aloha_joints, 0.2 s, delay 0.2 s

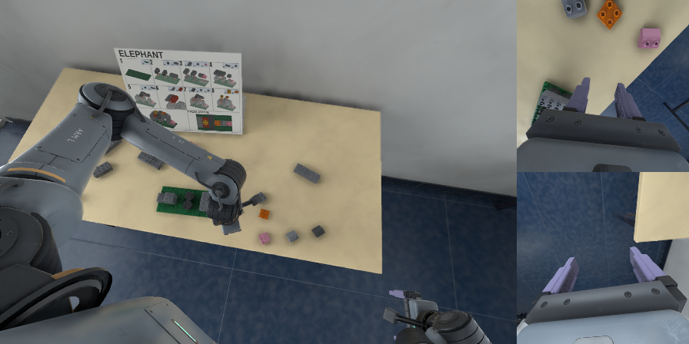R joints -15 5 7 122 20 -109 32, 330 -330 137, 0 0 -100, 84 54 0, 94. L joints 55 44 -101 119 -69 -39 -58, 263 183 72, 0 0 -100, -62 -79 0, 47. Torso joints 515. Base. Camera 205 34 862, 29 22 -93, 60 -80 0
[0.962, 0.771, -1.766, 2.072, -1.198, -0.675, -1.019, 0.50, -0.258, 0.082, 0.124, 2.130, 0.354, -1.901, 0.562, 1.00, 0.515, 0.000, 0.000, 0.000]

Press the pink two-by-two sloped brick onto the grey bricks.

[1.010, 0.462, -1.792, 1.885, -1.261, -0.620, -0.709, 0.50, -0.259, 0.080, 0.124, 2.132, 0.355, -1.902, 0.561, 1.00, 0.515, 0.000, 0.000, 0.000]
